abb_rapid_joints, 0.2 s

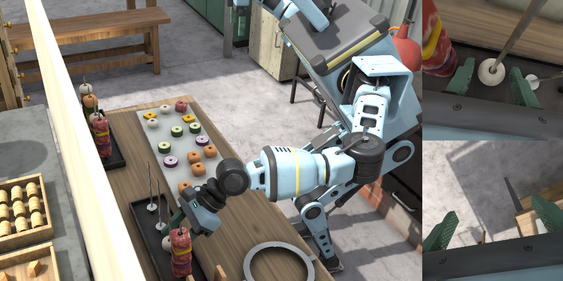R joints 153 53 -75 122 -54 110 -102, 364 -231 237, 0 0 -100, 0 100 0, 110. L joints 127 64 -95 71 -107 45 27, 709 567 53, 69 15 -70, 22 -98 1, 52. Torso joints 276. Base. Camera 770 1260 848, -17 -79 -59, -98 20 2
T_ROB_R: MoveAbsJ [152.7,53.2,-75.2,122.0,-54.4,110.5,-102.3], vmax, fine, tool0;
T_ROB_R: g_MoveTo 110.0;
T_ROB_L: MoveAbsJ [127.1,64.5,-95.2,70.8,-106.6,44.8,27.0], vmax, fine, tool0;
T_ROB_L: g_MoveTo 52.4;
Set_torso [275.9];
Set_base [0.0,0.0,0.0];

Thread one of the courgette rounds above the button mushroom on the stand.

T_ROB_R: MoveAbsJ [152.2,53.4,-75.5,122.4,-54.9,110.0,-102.4], vmax, fine, tool0;
T_ROB_L: MoveAbsJ [128.2,68.8,-94.8,78.3,-109.4,47.3,30.6], vmax, fine, tool0;
Set_torso [279.7];
Set_base [0.1,0.0,0.0];
